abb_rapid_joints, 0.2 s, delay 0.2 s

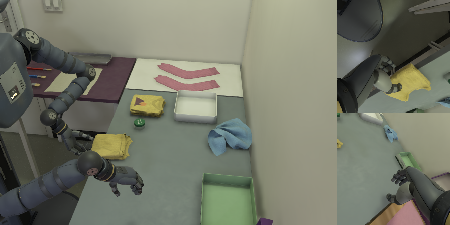R joints 37 42 -28 97 -121 74 172, 580 -245 149, -1 0 -100, 82 58 -1, 40, tips 15 19 125, 21 74 125, 4 74 125, -13 75 122, -28 77 109. L joints 39 34 -112 127 -11 -95 -73, 326 112 7, 97 0 -26, 26 0 97, 55, tips 15 -12 124, 21 -81 125, 4 -82 125, -12 -82 122, -28 -84 109. Torso joints 738. Base. Camera 802 -962 1042, -8 79 -60, 99 11 1
T_ROB_R: MoveAbsJ [36.9,42.1,-28.3,97.2,-121.3,74.0,172.4], vmax, fine, tool0;
T_ROB_R: g_MoveTo 40.1;
T_ROB_R: Set_thumb [14.8,19.1,124.5];
T_ROB_R: Set_index [21.0,74.5,125.1];
T_ROB_R: Set_middle [4.0,74.0,125.4];
T_ROB_R: Set_ring [-12.6,75.0,121.6];
T_ROB_R: Set_little [-28.0,76.7,109.0];
T_ROB_L: MoveAbsJ [39.5,33.6,-112.0,127.1,-10.7,-94.8,-72.7], vmax, fine, tool0;
T_ROB_L: g_MoveTo 54.5;
T_ROB_L: Set_thumb [14.8,-12.1,124.4];
T_ROB_L: Set_index [21.1,-81.4,125.4];
T_ROB_L: Set_middle [4.2,-81.8,125.3];
T_ROB_L: Set_ring [-12.5,-81.8,121.6];
T_ROB_L: Set_little [-27.6,-83.8,109.3];
Set_torso [737.9];
Set_base [0.0,0.0,0.0];

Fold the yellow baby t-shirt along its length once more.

T_ROB_R: MoveAbsJ [36.4,42.2,-27.8,97.5,-121.6,74.0,172.7], vmax, fine, tool0;
T_ROB_R: g_MoveTo 40.6;
T_ROB_R: Set_thumb [14.8,19.2,124.5];
T_ROB_R: Set_middle [4.0,73.9,125.5];
T_ROB_R: Set_little [-27.9,76.8,109.0];
T_ROB_L: MoveAbsJ [41.1,34.0,-110.4,125.5,-8.2,-92.1,-73.6], vmax, fine, tool0;
T_ROB_L: g_MoveTo 54.4;
T_ROB_L: Set_thumb [14.9,-12.1,124.5];
T_ROB_L: Set_middle [3.5,-81.6,125.2];
T_ROB_L: Set_ring [-12.4,-82.0,121.6];
T_ROB_L: Set_little [-27.4,-83.1,109.3];
Set_torso [738.8];
Set_base [0.2,0.0,0.0];
